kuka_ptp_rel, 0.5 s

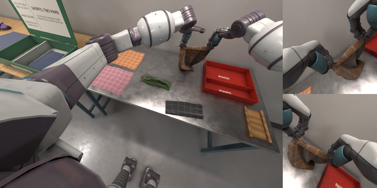R joints 97 35 -79 76 56 -54 35, 948 -145 253, 13 3 -99, 97 21 13, 0, tips 22 52 152, 32 70 155, 6 65 152. L joints 89 23 -67 77 36 -69 50, 934 36 243, 13 -1 -99, -99 4 -13, 0, tips 22 -54 150, 32 -69 154, 6 -65 152. Torso joints 512. Base. Head 24 57. Camera 156 28 670, 49 22 -84, 41 -91 0

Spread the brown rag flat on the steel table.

R: PTP_REL {A1 3.60, A2 -1.42, A3 1.56, A4 -2.94, A5 1.82, A6 -0.78, A7 -2.63}
L: PTP_REL {A1 4.07, A2 -0.95, A3 1.00, A4 -1.56, A5 0.23, A6 -1.65, A7 -0.23}
